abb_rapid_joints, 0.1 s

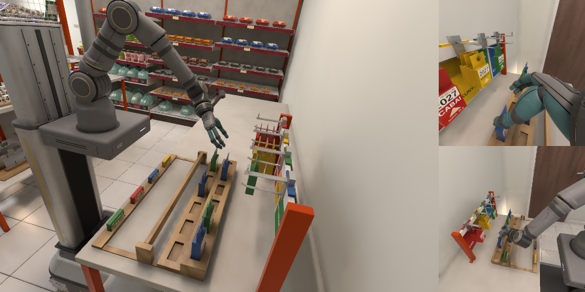R joints -6 26 14 114 94 -54 8, 552 15 978, 71 0 -71, 0 -100 0, 62, tips 12 2 105, 18 76 105, 4 76 105. Torso joints 575. Base. Camera 650 -632 1313, -15 86 -48, 97 23 11
MoveAbsJ [-6.2,26.4,14.2,113.9,93.8,-54.3,8.5], vmax, fine, tool0;
g_MoveTo 61.8;
Set_thumb [12.5,1.9,104.7];
Set_index [17.9,76.2,105.3];
Set_middle [3.6,76.4,105.4];
Set_torso [574.7];
Set_base [0.0,0.0,0.0];

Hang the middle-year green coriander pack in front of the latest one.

MoveAbsJ [-13.5,30.9,17.6,114.1,96.1,-61.8,15.4], vmax, fine, tool0;
g_MoveTo 62.2;
Set_thumb [12.5,2.3,104.7];
Set_index [17.8,76.7,105.2];
Set_middle [3.7,76.9,105.4];
Set_base [0.0,-0.1,0.0];
